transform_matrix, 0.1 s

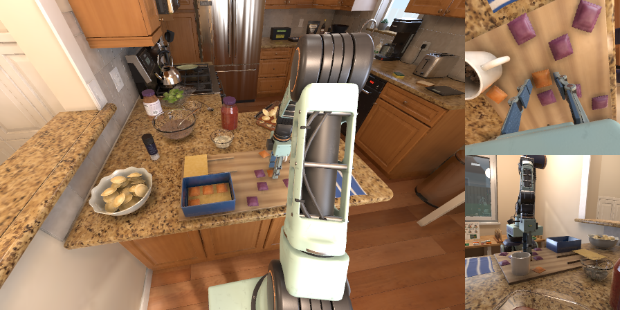R 504 -150 959, 0 1 -100, -100 9 0, 56. Base. Camera 2 122 1553, 72 -12 -68, -16 -99 0
matrix: -0.091 -0.996 -0.002 0.504 -0.996 0.091 0.006 -0.150 -0.006 0.002 -1.000 0.959; gripper: 0.056
base: 0.000 0.000 0.000

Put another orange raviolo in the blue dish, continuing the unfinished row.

matrix: -0.090 -0.996 -0.001 0.504 -0.996 0.090 0.005 -0.150 -0.005 0.001 -1.000 0.951
